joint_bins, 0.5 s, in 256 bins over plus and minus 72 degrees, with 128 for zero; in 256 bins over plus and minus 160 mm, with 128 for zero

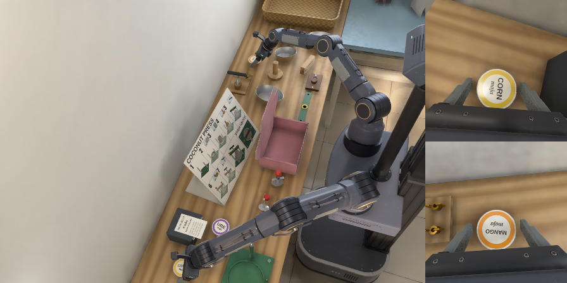R joints 37 60 9 39 -6 45 -38, 679 -559 30, 53 0 -85, 0 -100 0, 90. L joints 38 54 -3 48 4 37 -32, 624 624 28, 51 14 -85, 26 -97 0, 90. Torso joints 464. Base. Camera 227 937 1464, 28 -51 -81, -93 -34 -10

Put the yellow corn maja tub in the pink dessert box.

128 128 128 128 128 128 128 140 128 128 128 128 128 128 128 146 128 128 128 128
